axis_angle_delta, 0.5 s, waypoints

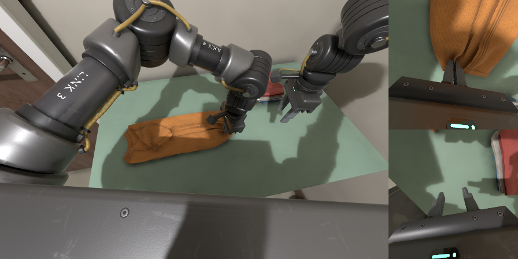R 435 -281 132, 0 0 -100, 100 0 0, 43. L 427 -108 24, 7 2 -100, 96 25 7, 4. Base. Camera 118 3 529, 51 3 -86, 5 -100 0

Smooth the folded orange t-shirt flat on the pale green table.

right position: 0.0 0.0 0.0
left position: -0.2 -0.1 0.8; rotation: -0.03 1.00 -0.04 0.6; gripper: 0.1
base: 0.0 0.0 0.0
